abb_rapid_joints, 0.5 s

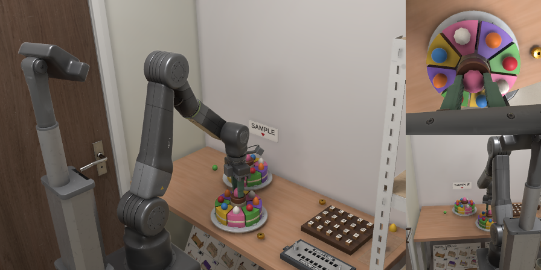R joints -8 28 105 0 47 26, 452 -8 112, 0 0 -100, -30 -95 0, 29. Torso joints 493. Base. Camera -555 -1050 999, 58 70 -41, 75 -66 -7
MoveAbsJ [-8.3,27.9,105.0,0.0,47.2,25.6], vmax, fine, tool0;
g_MoveTo 29.2;
Set_torso [493.3];
Set_base [0.0,0.0,0.0];

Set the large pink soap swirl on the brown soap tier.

MoveAbsJ [-8.4,28.2,105.0,0.0,46.8,25.6], vmax, fine, tool0;
g_MoveTo 40.2;
